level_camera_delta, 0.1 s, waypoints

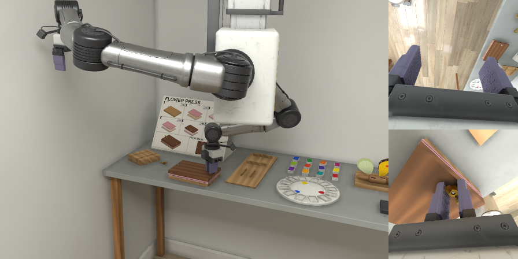R 87 717 1666, 0 100 0, 50 0 -87, 17. L -421 213 1387, -3 100 7, 40 -5 92, 94. Base. Camera 774, 0 30 95, 100 -1 0

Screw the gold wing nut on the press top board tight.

R499500500500440500526 L500500500 B500500500
